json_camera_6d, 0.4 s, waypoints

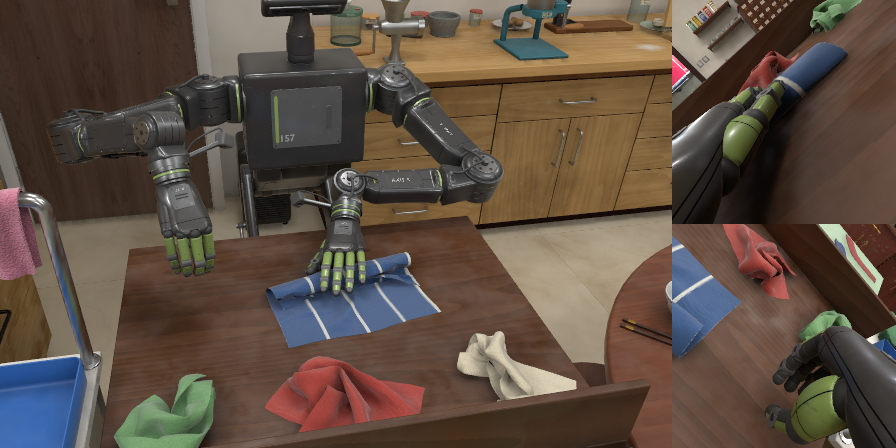R -228 62 1016, -2 84 54, 46 49 -75, 20, tips 15 29 124, 21 64 125, 4 64 125, -13 65 122, -27 67 109. L -4 128 1167, -4 100 9, 6 -9 99, 29, tips 56 -104 74, 27 -142 98, 4 -154 102, -18 -145 98, -40 -123 85. Base. Camera 1496, 1 -84 -54
{"right": {"position": [-0.228, 0.062, 1.016], "rotation": [0.890, -0.234, 0.391, 0.455, 0.486, -0.746], "gripper": 0.020, "thumb": [0.015, 0.029, 0.124], "index": [0.021, 0.064, 0.125], "middle": [0.004, 0.064, 0.125], "ring": [-0.013, 0.065, 0.122], "little": [-0.027, 0.067, 0.109]}, "left": {"position": [-0.004, 0.128, 1.167], "rotation": [-0.997, -0.042, 0.058, 0.061, -0.087, 0.994], "gripper": 0.029, "thumb": [0.056, -0.104, 0.074], "index": [0.027, -0.142, 0.098], "middle": [0.004, -0.154, 0.102], "ring": [-0.018, -0.145, 0.098], "little": [-0.040, -0.123, 0.085]}, "base": [0.000, 0.000, 0.000]}

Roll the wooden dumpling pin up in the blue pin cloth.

{"right": {"position": [-0.228, 0.062, 1.016], "rotation": [0.890, -0.234, 0.391, 0.455, 0.486, -0.746], "gripper": 0.020, "thumb": [0.015, 0.029, 0.124], "index": [0.021, 0.064, 0.125], "middle": [0.004, 0.065, 0.125], "ring": [-0.013, 0.065, 0.122], "little": [-0.028, 0.066, 0.109]}, "left": {"position": [0.000, 0.141, 1.151], "rotation": [-0.997, -0.043, 0.057, 0.061, -0.088, 0.994], "gripper": 0.030, "thumb": [0.056, -0.103, 0.075], "index": [0.027, -0.143, 0.097], "middle": [0.004, -0.153, 0.102], "ring": [-0.018, -0.144, 0.098], "little": [-0.039, -0.122, 0.086]}, "base": [0.000, 0.000, 0.000]}
